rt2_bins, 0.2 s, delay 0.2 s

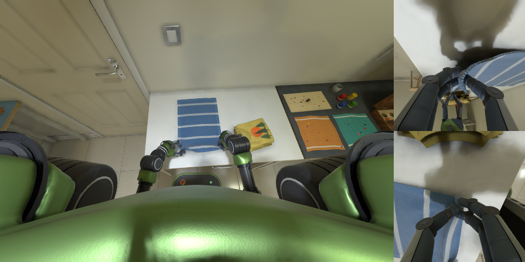R 336 -159 829, 2 0 -100, -94 -34 -2, 0, tips 0 -7 144, 12 5 146, -12 -2 144. L 311 89 834, 21 -56 -80, 98 17 14, 0, tips 0 9 145, 12 -3 148, -12 -5 147. Base. Head 0 66. Camera 89 0 1602, 41 0 -91, 0 -100 0

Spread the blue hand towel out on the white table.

0 126 128 122 128 129 128 255 128 128 128 128 128 128 128 128 128 125 127 123 130 128 129 255 128 128 128 128 128 128 128 128 128 128 128 128 128 128
